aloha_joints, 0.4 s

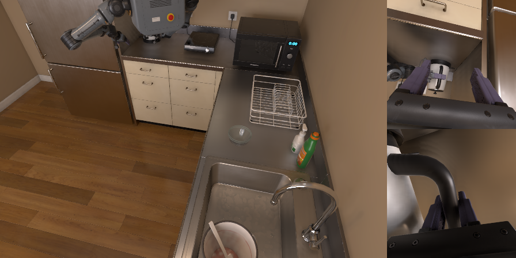R joints 44 14 -74 38 16 33 60, 712 -45 1040, 69 73 -2, -72 69 5, 27. L joints -9 65 -24 136 -28 -35 65, 388 194 1101, 58 -41 -70, 58 82 0, 76. Torso joints 627. Base. Camera -1552 462 1917, 65 -31 -69, -42 -91 1
[-0.152, 1.136, -0.412, 2.372, -0.496, -0.612, 1.138, 0.80, 0.774, 0.243, -1.297, 0.656, 0.288, 0.576, 1.053, 0.29, 0.627, 0.000, 0.000, 0.000]

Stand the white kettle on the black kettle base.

[-0.152, 1.136, -0.412, 2.372, -0.496, -0.612, 1.138, 0.80, 0.778, 0.245, -1.306, 0.657, 0.287, 0.571, 1.046, 0.55, 0.627, 0.000, 0.000, 0.000]
